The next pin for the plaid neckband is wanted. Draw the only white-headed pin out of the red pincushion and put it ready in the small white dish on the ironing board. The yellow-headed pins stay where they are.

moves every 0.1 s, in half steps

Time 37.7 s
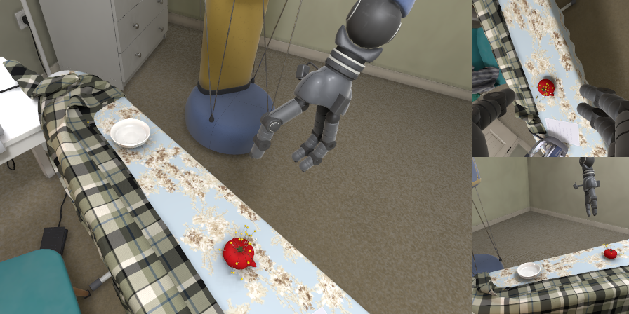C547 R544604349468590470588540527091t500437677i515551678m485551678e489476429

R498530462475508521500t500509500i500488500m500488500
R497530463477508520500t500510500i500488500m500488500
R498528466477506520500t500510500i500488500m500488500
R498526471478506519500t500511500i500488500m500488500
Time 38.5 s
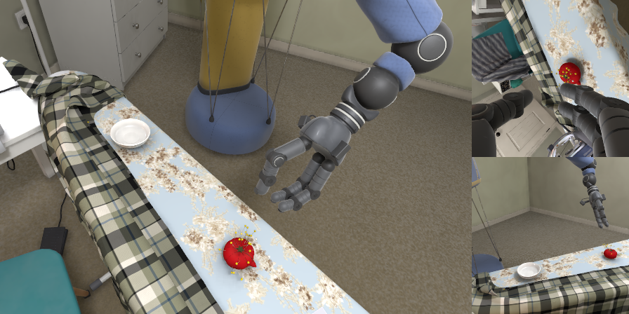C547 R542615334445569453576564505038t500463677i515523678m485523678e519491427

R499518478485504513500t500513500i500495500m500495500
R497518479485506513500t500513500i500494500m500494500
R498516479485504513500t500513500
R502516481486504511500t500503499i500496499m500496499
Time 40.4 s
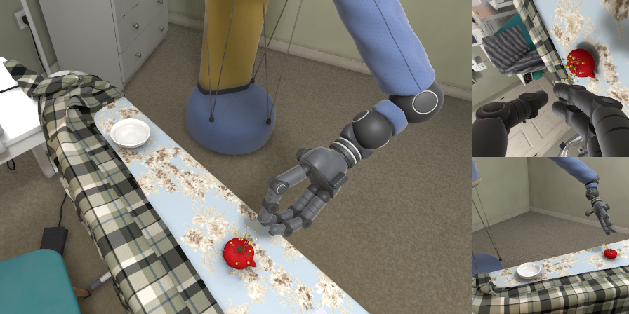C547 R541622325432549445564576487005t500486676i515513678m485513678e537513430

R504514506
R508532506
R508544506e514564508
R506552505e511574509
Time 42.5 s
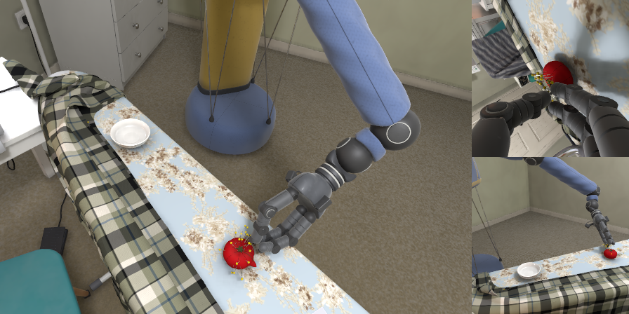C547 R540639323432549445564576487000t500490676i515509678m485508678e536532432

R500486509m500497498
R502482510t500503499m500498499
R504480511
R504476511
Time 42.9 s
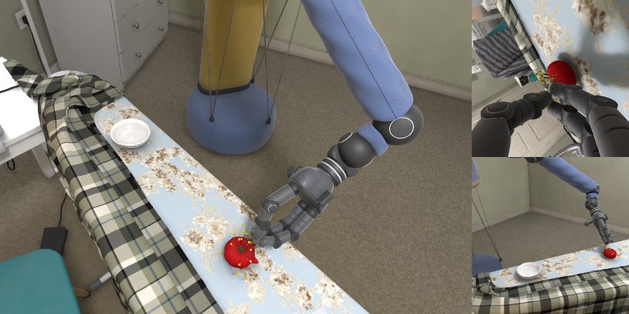C547 R540637325432549445564575487000t500491676i515508678m485506677e535529431

R503476512
R503478512
R502484510
hold
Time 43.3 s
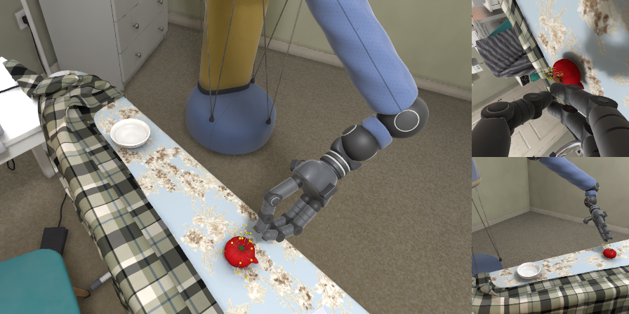C547 R541633326432549445564575487000t500491676i515508678m485506677e533526430

R500494504
hold
hold
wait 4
R506488507501500498500
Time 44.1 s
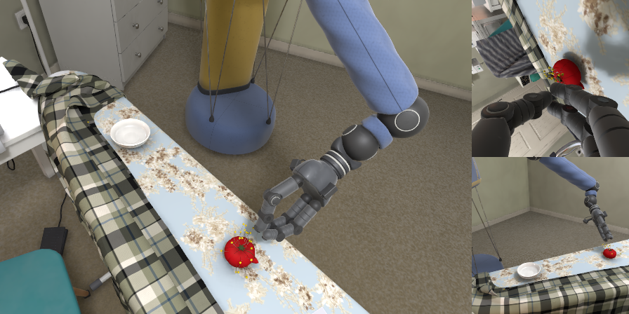C547 R541633327432549445564576487000t500491676i515508678m485506677e533525430

R509478515500502496500
R505466527498502490500e482462492
R500462539497504483500e466438487
R473464554497506479500e430426481
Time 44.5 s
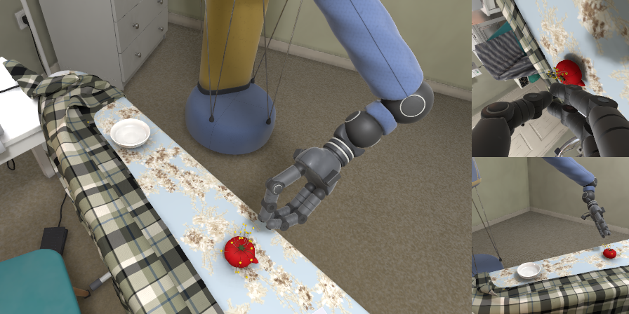C547 R542628331435553445569570485000t500491676i515508678m485506677e528515428

R442476564497506477500e391438479
R420490565496506474500e365452482
R415498562496506474500e359466491
R410504562498506475500e360474498
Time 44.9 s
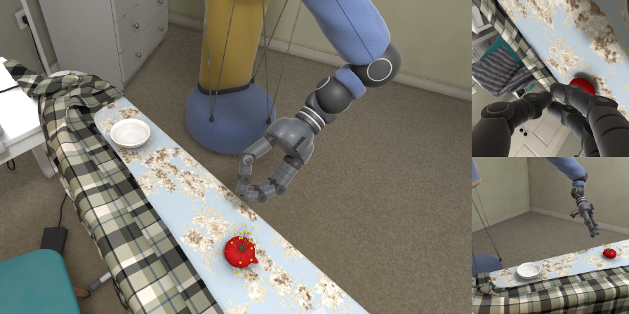C547 R528625345443562446580556480000t500491676i515508678m485506677e501502425

R410504562498506475500
R410504562496506474500
R410502562496506474500
R410504562498506475500e351492533
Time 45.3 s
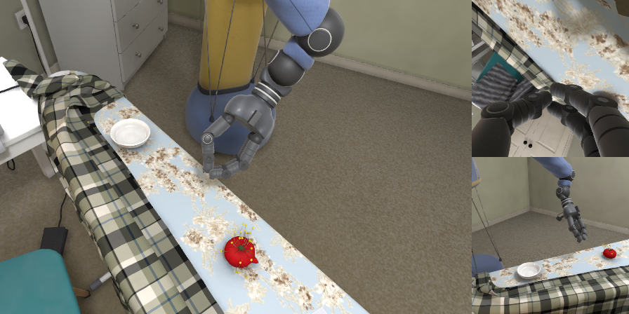C547 R509627358453570446588540475000t500491676i515508678m485506677e469498428

R410504562497506477500e356498540
R413506561497506477500e354504550
R416504558497506477500e354506561
R416504558497504479500
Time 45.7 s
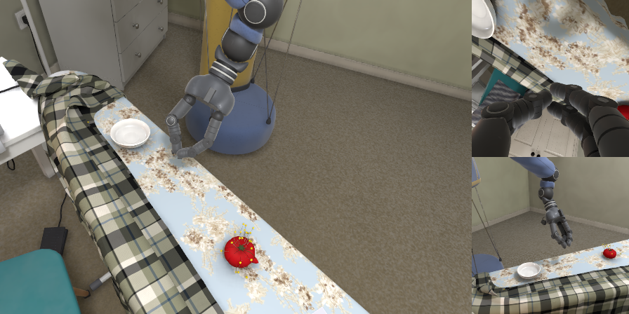C547 R491629370464576446593524471000t500491676i515508678m485506677e438497439

R416504558497504479500e359510578
R420504554498504479500e370508582
R428502551498504481500
R430506552498504481500
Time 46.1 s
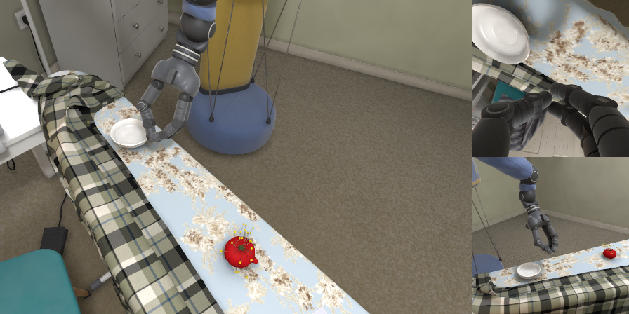C547 R474630382473579445594509467000t500491676i515508678m485506677e410499457

R432508548498504481500
R433510546497504483500
R441512543497502483500
R451516539498502486500
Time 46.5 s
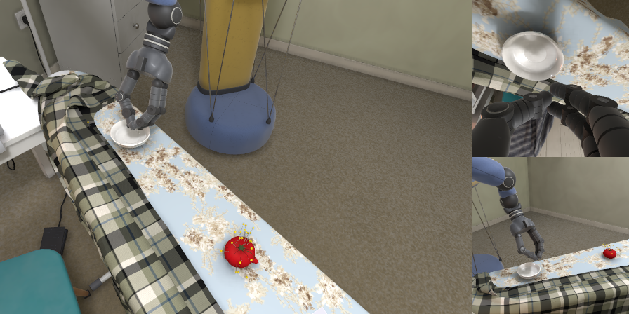C547 R462632391480581444593498465000t500491676i515508678m485506677e387508480

R464514530498502490500
R478512519499500493500
R490506508
R496500505499500497500
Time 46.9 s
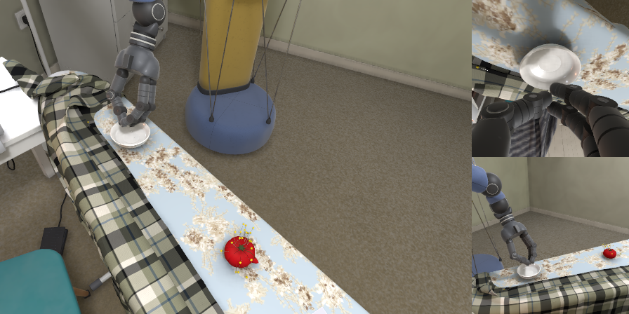C547 R455636396486581443593491464000t500491676i515508678m485506677e380512491

hold
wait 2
R501496503
R502496501
R502498501
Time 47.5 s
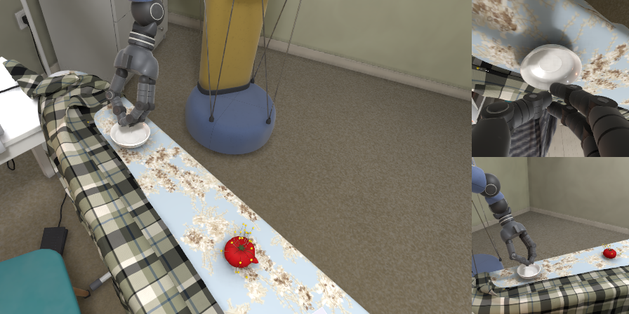C547 R454636396486581443593490464000t500491676i515508678m485506677e379512492

hold
hold
hold
R501506503
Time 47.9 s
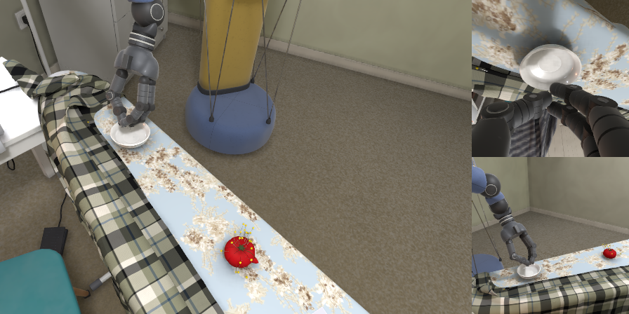C547 R455636396486581443593490464000t500491676i515508678m485506677e379512492

R499518502
R497526503e504506495
R497528503e503510497
R495524506e500508500
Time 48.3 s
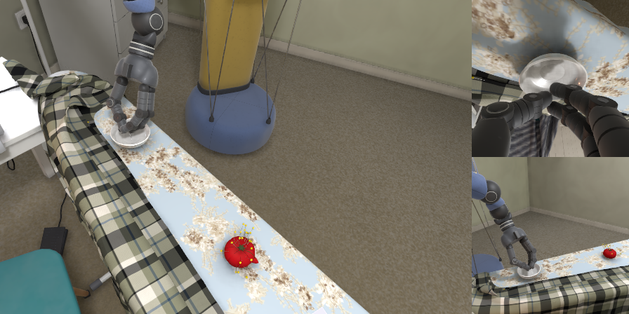C547 R454643396486581443593491464000t500491676i515508678m485506677e380513490

R495516506e499506502
R494512508e498504504
R497508507e498502504
Re498502504
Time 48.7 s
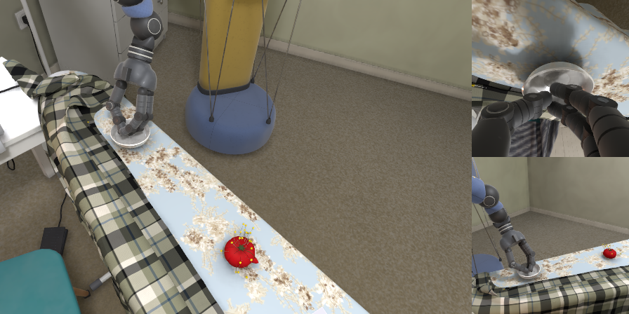C547 R453646397486581443593491464000t500491676i515508678m485506677e380514490

hold
hold
hold
hold
Rt500502499
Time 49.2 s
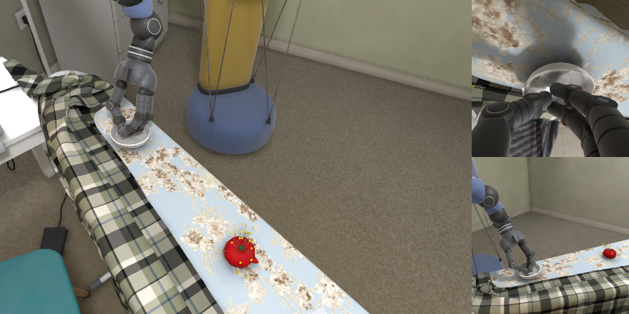C547 R453646397486581443593490464000t500491676i515508678m485506677e380514491

Rt500501500i500499500
Rt500499500i500501500m500501500
Rt500498500i500502500m500503500
Rt500496500i500503500m500504500
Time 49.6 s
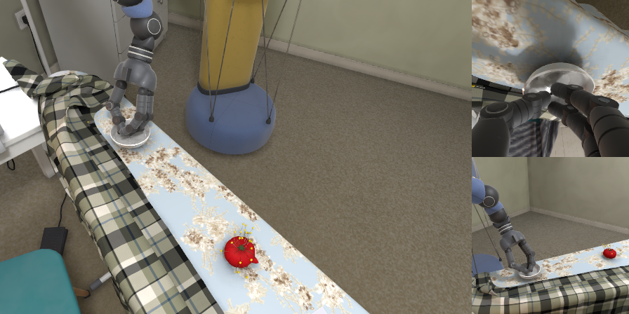C547 R453646397486581443593490464000t500489676i515510678m485508677e380514491

Rt500496500i500504500m500505500
Rt500495500i500505500m500506501
Rt500496500i500504500m500506501
Ri500503500
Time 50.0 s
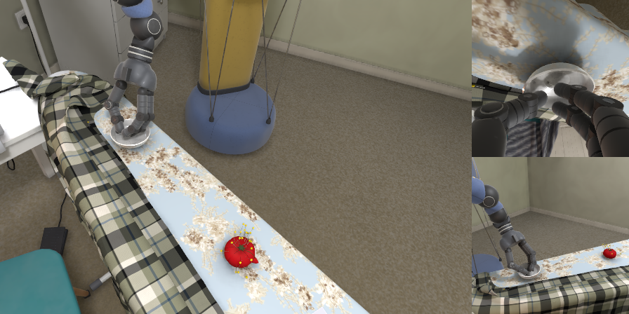C547 R453646397486581443593490464007t500484676i515514678m485513678e380514491

hold
hold
R499488502
R499478502t500495500i500505500m500505500
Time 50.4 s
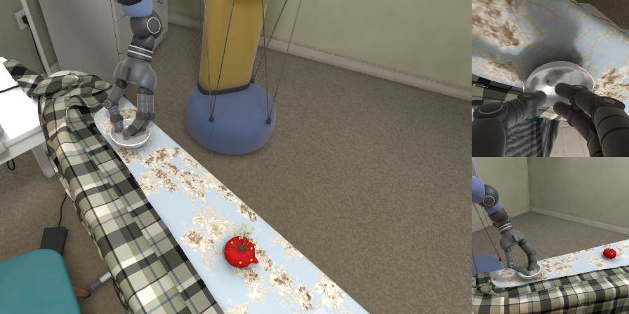C547 R452644397486581443593490464010t500483676i515516678m485516678e380514491

R500462504t500490500i500510500m500510500
R501448507
R504434511
R504428515
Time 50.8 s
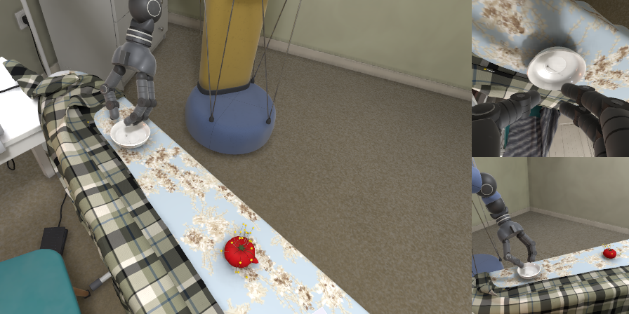C547 R453635398486581443593490464029t500474676i515525678m485525678e377513496

R506432516
R503444517
R505458513
R503472508
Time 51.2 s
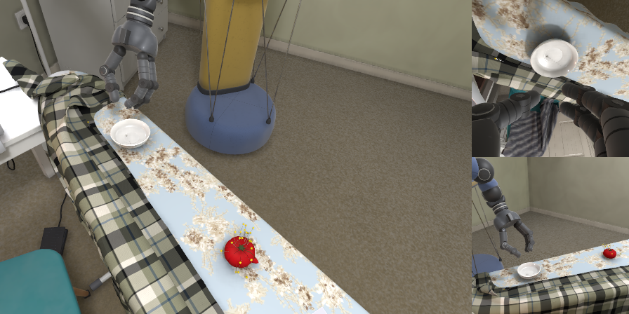C547 R454623401486581443593490464030t500473676i515526678m485525678e374512500

R502486505
R500494504
hold
hold
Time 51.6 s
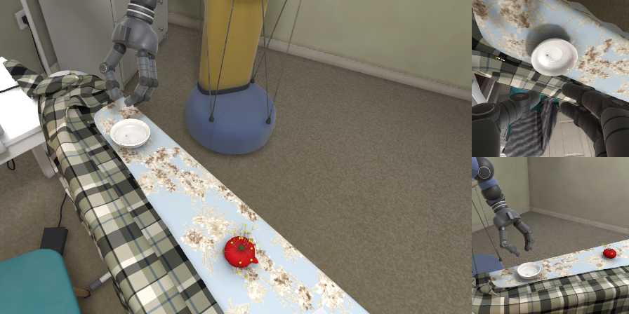C547 R454622402486581443593490464030t500473676i515526678m485525678e374512500

hold
hold
hold
hold
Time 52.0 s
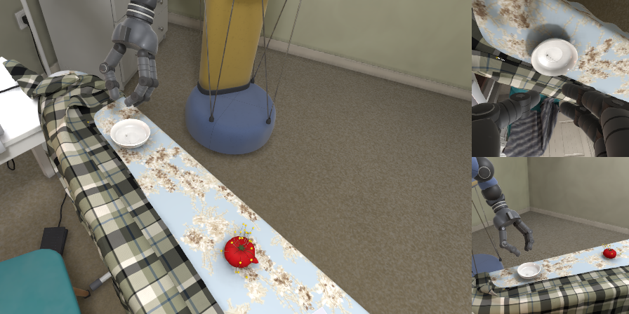C547 R454622402486581443593490464030t500473676i515526678m485525678e374512500

done
